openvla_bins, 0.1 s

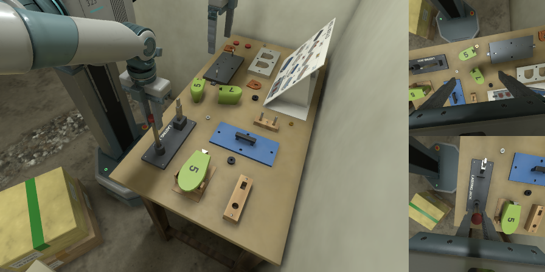R -157 -41 676, -2 65 76, 90 35 -27, 27. L 58 -352 807, -2 63 78, 46 -68 56, 128. Base. Camera 1477, 3 -63 -78

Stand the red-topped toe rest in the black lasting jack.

128 131 132 127 128 128 0 128 128 128 128 128 128 255 128 128 128
